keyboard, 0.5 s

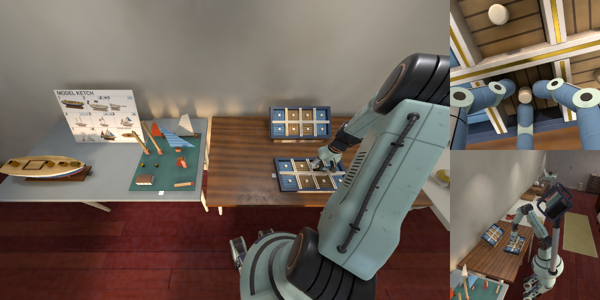R 482 681 383, 2 100 -1, -70 2 71, 21, tips 0 -21 146, 16 9 145, -15 9 145. Base. Camera 713, 0 82 58, 100 0 0

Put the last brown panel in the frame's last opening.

> d8 r58 s8 i1 e1 l2 z7 index -2 -2 0 middle 2 -2 0
